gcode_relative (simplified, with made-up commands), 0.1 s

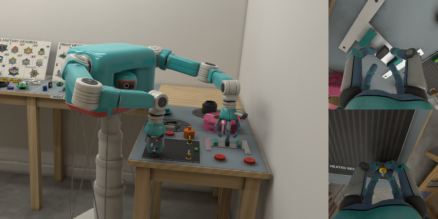R 416 -188 884, 1 0 -100, -8 -100 0, 13, tips 0 -14 123, 13 0 124, 0 13 124, -14 0 123. L 584 131 914, 6 -2 -100, 50 -87 4, 46, tips 0 30 123, 30 0 123, 0 -30 123, -30 0 123. Base. Camera 1240 -1338 1471, -54 79 -28, 81 58 6

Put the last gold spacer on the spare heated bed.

T1 G91 G1 X0.0 Y0.0 Z0.0 A0.0 B0.0 C0.0 S21.0
T1 M100 (thumb) 0.0 -2.9 0.3
T1 M100 (index) 3.3 0.0 0.3
T1 M100 (middle) 0.0 3.3 0.3
T1 M100 (ring) -2.8 0.0 0.4
T2 G91 G1 X0.1 Y-0.1 Z-7.5 A0.2 B0.9 C-0.1 S44.3
T2 M100 (thumb) 0.0 -2.1 0.0
T2 M100 (index) -1.7 0.0 0.0
T2 M100 (middle) 0.0 2.1 0.0
T2 M100 (ring) 2.1 0.0 0.0
